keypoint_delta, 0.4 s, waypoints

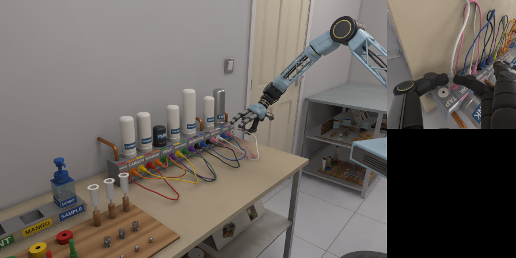R 277 540 1526, -59 73 -34, -51 -66 -55, 7, tips 0 -18 156, 30 102 174, 0 12 159, -30 95 176. Base. Camera 1415, 0 33 95, 100 0 0

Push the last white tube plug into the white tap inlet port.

R489530520486484487494491496t500520487i500495502m500470479r500499500 B500500500
